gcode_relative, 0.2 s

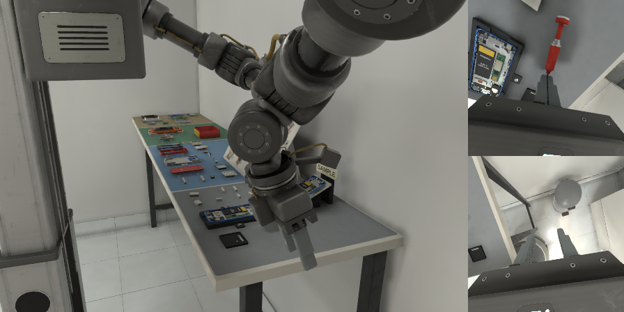R 336 -352 135, 34 -4 -94, -1 -100 4, 45. L 399 -58 48, 0 -3 -100, 35 -94 3, 0. Base. Camera 106 -773 430, 27 92 -29, 96 -28 0

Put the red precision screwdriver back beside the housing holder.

T1 G91 G1 X-0.6 Y-2.5 Z-0.5 A-0.2 B-0.2 C-0.2 S44.7
T2 G91 G1 X-0.1 Y-3.8 Z-11.9 A1.2 B-0.2 C3.0 S0.0
